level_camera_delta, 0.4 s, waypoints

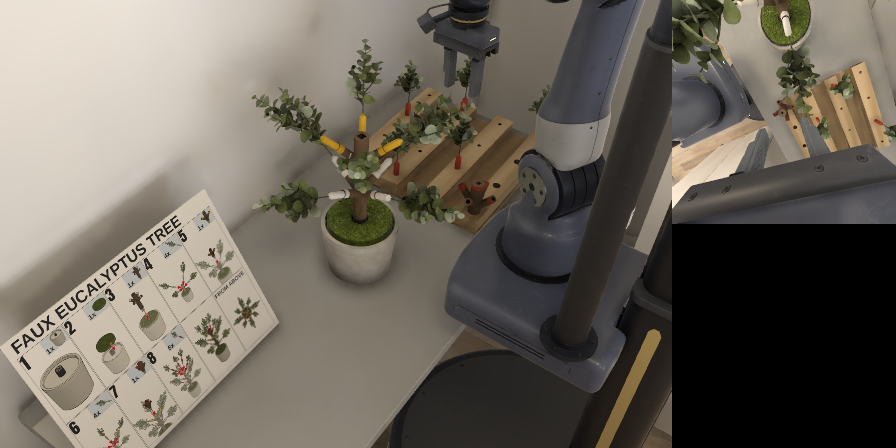R 225 825 1185, 1 99 -13, -68 10 72, 46. Base. Camera 1173, 0 71 71, 100 1 0

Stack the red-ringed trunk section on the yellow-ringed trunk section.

R593557518487437507500 B500500500
